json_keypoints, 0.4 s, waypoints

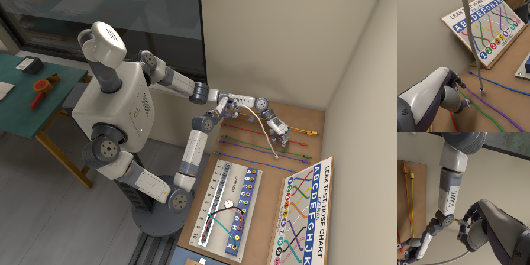R 496 196 274, 86 31 -40, -25 95 19, 1, tips 19 35 106, 18 57 108, 7 45 63, -10 43 56, -22 42 51. L 712 174 59, 21 -32 -92, -75 55 -36, 16, tips 15 -25 124, 15 -69 125, 6 -44 74, -10 -41 66, -21 -39 60. Base. Camera 539 -604 1203, -18 56 -81, 98 19 -8
{"right": {"points": [392.1, 159.2, 321.4, 498.3, 186.6, 271.5, 493.1, 206.3, 275.5], "thumb": [18.6, 35.3, 105.9], "index": [18.3, 57.4, 108.2], "middle": [6.6, 44.7, 62.9], "ring": [-10.1, 42.6, 55.9], "little": [-21.9, 42.4, 51.2]}, "left": {"points": [686.3, 212.2, 169.6, 697.8, 184.1, 52.1, 725.2, 164.2, 65.1], "thumb": [14.9, -25.1, 124.5], "index": [15.2, -69.0, 125.3], "middle": [6.4, -43.7, 74.1], "ring": [-10.1, -40.5, 66.4], "little": [-21.2, -39.4, 59.5]}, "base": [0.0, 0.0, 0.000]}

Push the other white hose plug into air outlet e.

{"right": {"points": [392.2, 159.5, 321.2, 498.3, 187.4, 271.5, 493.2, 206.3, 275.4], "thumb": [21.8, 60.6, 86.9], "index": [25.5, 31.1, 87.1], "ring": [-10.6, 42.1, 56.4], "little": [-21.2, 41.6, 51.9]}, "left": {"points": [674.9, 169.8, 132.0, 687.6, 141.4, 14.7, 714.6, 121.6, 28.0], "thumb": [15.0, -25.1, 124.4], "index": [15.1, -69.1, 125.3], "middle": [6.3, -43.7, 74.1], "little": [-20.9, -39.5, 59.6]}, "base": [0.0, -0.1, 0.000]}
